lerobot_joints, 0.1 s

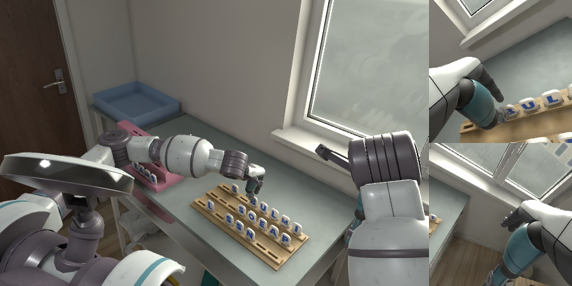R joints 111 107 -21 119 95 -108 43, 379 -580 1248, 1 0 -100, 87 -50 1, 119, tips 21 -14 152, 30 130 154, 6 130 155. L joints 125 10 -86 98 48 -86 80, 756 -225 906, 9 -2 -100, -98 15 -9, 7, tips 21 -39 153, 24 -77 155, 9 -54 93. Torso joints 281. Camera -183 -473 1738, 77 34 -53, 41 -91 1
{"right_j1.pos": 110.5, "right_j2.pos": 107.3, "right_j3.pos": -20.5, "right_j4.pos": 119.0, "right_j5.pos": 95.3, "right_j6.pos": -107.8, "right_j7.pos": 42.5, "right_grip.pos": 100, "right_thumb_x.pos": 21.4, "right_thumb_y.pos": -13.6, "right_thumb_z.pos": 151.9, "right_index_x.pos": 29.9, "right_index_y.pos": 129.6, "right_index_z.pos": 153.6, "right_middle_x.pos": 5.8, "right_middle_y.pos": 130.3, "right_middle_z.pos": 154.5, "left_j1.pos": 125.1, "left_j2.pos": 9.6, "left_j3.pos": -85.6, "left_j4.pos": 97.9, "left_j5.pos": 48.0, "left_j6.pos": -86.1, "left_j7.pos": 79.6, "left_grip.pos": 6, "left_thumb_x.pos": 20.8, "left_thumb_y.pos": -38.9, "left_thumb_z.pos": 153.1, "left_index_x.pos": 23.6, "left_index_y.pos": -77.5, "left_index_z.pos": 154.8, "left_middle_x.pos": 8.8, "left_middle_y.pos": -54.3, "left_middle_z.pos": 92.7, "t1.pos": 281.1}

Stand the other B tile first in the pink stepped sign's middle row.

{"right_j1.pos": 110.5, "right_j2.pos": 107.3, "right_j3.pos": -20.5, "right_j4.pos": 119.0, "right_j5.pos": 95.3, "right_j6.pos": -107.9, "right_j7.pos": 42.5, "right_grip.pos": 100, "right_thumb_x.pos": 21.2, "right_thumb_y.pos": -13.5, "right_thumb_z.pos": 151.9, "right_index_x.pos": 30.0, "right_index_y.pos": 129.5, "right_index_z.pos": 153.6, "right_middle_x.pos": 5.7, "right_middle_y.pos": 130.2, "right_middle_z.pos": 154.5, "left_j1.pos": 123.8, "left_j2.pos": 9.7, "left_j3.pos": -86.6, "left_j4.pos": 98.0, "left_j5.pos": 46.4, "left_j6.pos": -85.3, "left_j7.pos": 80.3, "left_grip.pos": 0, "left_thumb_x.pos": 20.8, "left_thumb_y.pos": -43.9, "left_thumb_z.pos": 153.1, "left_index_x.pos": 23.6, "left_index_y.pos": -73.5, "left_index_z.pos": 154.8, "left_middle_x.pos": 8.8, "left_middle_y.pos": -53.7, "left_middle_z.pos": 92.4, "t1.pos": 280.7}
